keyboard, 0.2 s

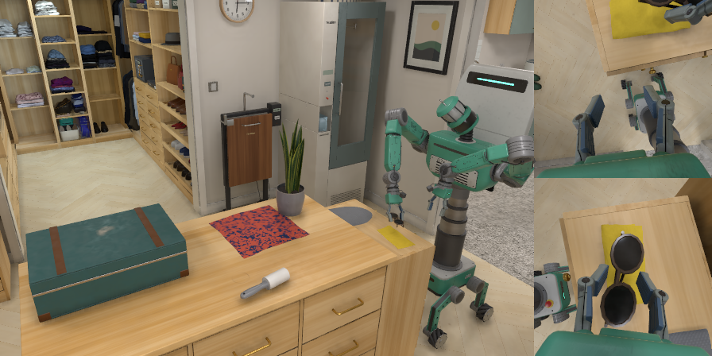R 664 1046 1865, 6 85 -53, -99 1 -10, 46. L 843 978 1827, -18 98 -10, -50 0 87, 62. Base. Camera 1465, 0 40 92, 100 0 0

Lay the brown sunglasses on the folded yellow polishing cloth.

R> a4 f10 s25 q6 x3
